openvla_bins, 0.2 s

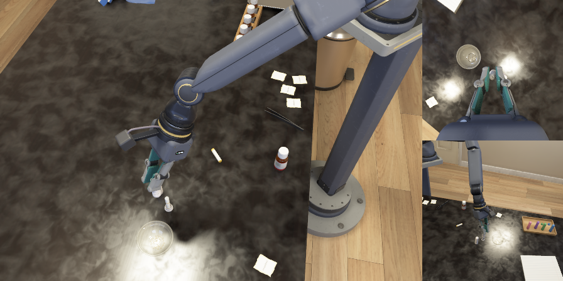R -117 79 755, -37 74 56, -56 -66 50, 13. Camera 764, -1 -60 -80

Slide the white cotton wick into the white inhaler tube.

139 129 124 128 128 128 0
